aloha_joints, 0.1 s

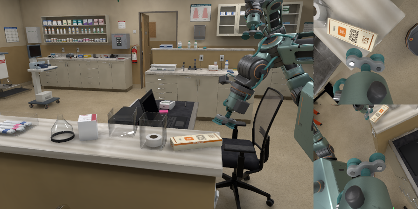R joints 153 25 90 83 62 -62 111, 385 -14 328, 9 66 -75, 98 -19 -4, 40. L joints 169 35 30 114 59 -30 86, 493 333 73, 38 7 -92, -84 -39 -38, 40. Torso joints 789. Camera 541 1059 355, 21 -93 -29, -98 -22 -1
[2.952, 0.618, 0.521, 1.994, 1.028, -0.522, 1.497, 1.00, 2.675, 0.433, 1.564, 1.440, 1.083, -1.076, 1.940, 1.00, 0.789]

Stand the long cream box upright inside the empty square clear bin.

[2.852, 0.589, 0.573, 1.884, 1.098, -0.648, 1.436, 1.00, 2.674, 0.432, 1.558, 1.434, 1.083, -1.079, 1.934, 1.00, 0.789]
